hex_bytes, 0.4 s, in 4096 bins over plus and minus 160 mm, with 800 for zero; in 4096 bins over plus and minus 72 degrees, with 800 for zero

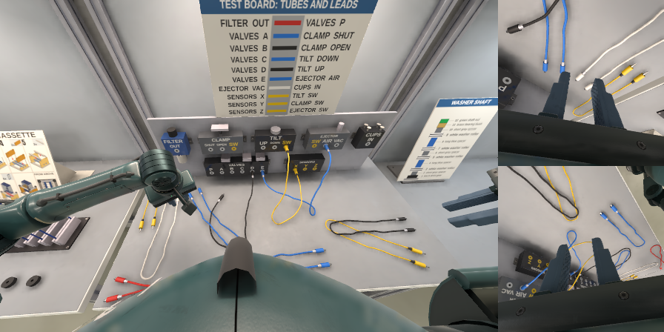R 424 309 172, -35 92 17, -43 1 -90, 28. L -216 439 292, -16 95 27, -84 1 -54, 28. Base. Head -3 45. Camera 590, 0 71 71, 100 0 0

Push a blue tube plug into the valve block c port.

800800800800800800BE07B67E28437FC7EE7FFBE0800800800800800
